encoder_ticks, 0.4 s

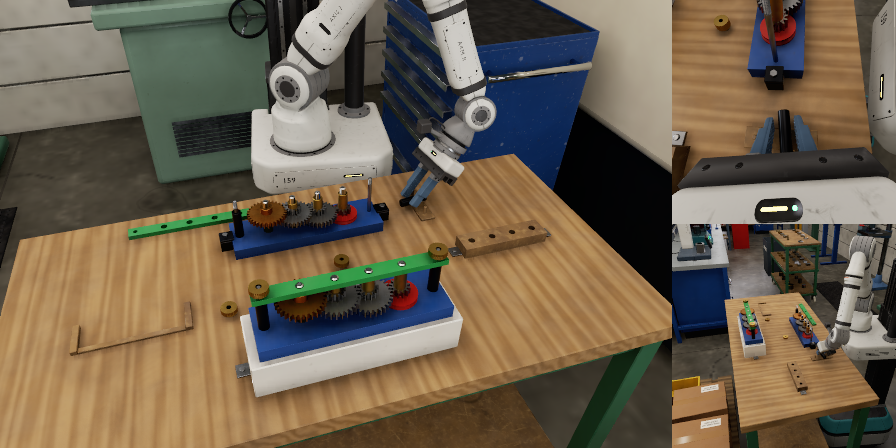R joints -58 30 127 -34 55 158, 318 221 26, 18 -58 -80, -96 -30 0, 28. Torso joints 479. Base. Camera 1248 -50 724, -77 9 -63, 12 99 -1
1388,2385,3492,1664,2675,3848,28,479,0,0,2048

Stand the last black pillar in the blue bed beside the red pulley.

1388,2389,3493,1662,2671,3852,0,479,0,0,2048
